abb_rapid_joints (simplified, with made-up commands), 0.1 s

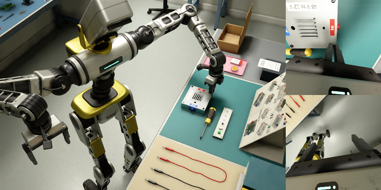R joints 10 111 13 112 119 -103 25, 310 -394 1199, 0 0 -100, 0 -100 0, 110. L joints 49 94 -73 108 85 -67 -155, 313 471 906, 0 0 -100, -17 99 0, 8. Torso joints 468. Base. Camera 936 -515 2005, -54 45 -71, 65 76 -2
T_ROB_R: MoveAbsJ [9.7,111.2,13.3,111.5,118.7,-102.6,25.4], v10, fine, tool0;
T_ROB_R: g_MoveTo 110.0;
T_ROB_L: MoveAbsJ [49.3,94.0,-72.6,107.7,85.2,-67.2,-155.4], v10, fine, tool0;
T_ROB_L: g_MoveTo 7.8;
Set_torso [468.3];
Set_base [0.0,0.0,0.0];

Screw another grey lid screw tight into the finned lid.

T_ROB_L: MoveAbsJ [48.9,93.9,-72.1,107.7,85.1,-67.3,-166.9], v20, fine, tool0;
T_ROB_L: g_MoveTo 0.0;
